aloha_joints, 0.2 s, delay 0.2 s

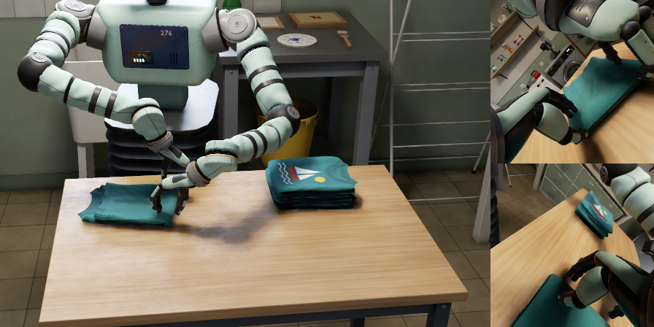R joints 89 25 -91 95 97 -54 13, 392 87 44, 0 -19 -98, 0 98 -19, 30, tips 13 19 104, 18 61 105, 4 62 105. L joints 49 34 -34 79 115 -84 -36, 518 91 43, 0 -19 -98, 0 98 -19, 32, tips 13 -17 105, 18 -62 105, 3 -61 105. Torso joints 238. Base. Camera 2002 331 941, -89 -3 -46, -5 100 2
[0.847, 0.602, -0.588, 1.382, 2.001, -1.467, -0.630, 0.39, 0.013, -0.017, 0.105, 0.018, -0.062, 0.105, 0.003, -0.061, 0.105, 1.559, 0.430, -1.580, 1.654, 1.690, -0.938, 0.234, 0.37, 0.013, 0.019, 0.104, 0.018, 0.061, 0.105, 0.004, 0.062, 0.105, 0.238, 0.000, 0.000, 0.000]

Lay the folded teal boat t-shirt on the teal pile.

[0.826, 0.577, -0.588, 1.338, 1.979, -1.452, -0.686, 0.39, 0.013, -0.018, 0.105, 0.018, -0.062, 0.105, 0.003, -0.061, 0.106, 1.520, 0.406, -1.595, 1.618, 1.649, -0.915, 0.217, 0.39, 0.013, 0.017, 0.105, 0.018, 0.062, 0.106, 0.004, 0.061, 0.106, 0.238, 0.000, 0.000, 0.000]
